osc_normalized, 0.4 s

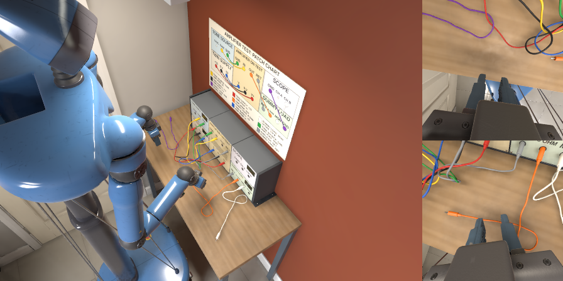R 391 -67 113, 41 22 -88, 48 -88 0, 30. L 312 262 152, 13 0 -99, 1 -100 0, 26. Base. Camera 21 -781 1318, 35 57 -74, 85 -52 0

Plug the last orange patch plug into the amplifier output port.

[-0.129, 0.290, -0.009, -0.035, 0.036, 0.754, 0.37, 0.000, 0.000, 0.000, 0.000, 0.000, 0.000, 0.45, 0.000, 0.000, 0.000]
